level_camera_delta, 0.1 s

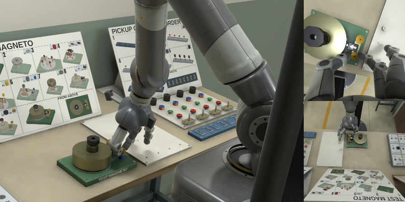R -4 728 1298, -18 96 20, 52 -8 85, 19, tips 0 -22 175, 30 94 176, 0 21 179, -30 95 176. Camera 778, 5 40 91, 99 -11 0

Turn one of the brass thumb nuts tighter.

R500502499500501500504t500497500i500500500m500502499r500500500
